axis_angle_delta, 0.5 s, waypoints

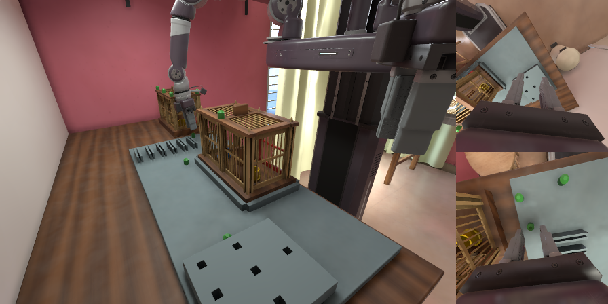R 349 -415 852, -16 1 -99, 0 100 1, 34. L 366 339 1046, 1 0 -100, 71 71 0, 34. Base. Camera 650 434 1137, -45 -79 -43, -86 51 -3

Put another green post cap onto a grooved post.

right position: 0.0 -0.5 -1.4; rotation: -0.95 0.29 -0.11 1.0
left position: 0.0 0.1 0.0
base: 0.0 0.0 0.0
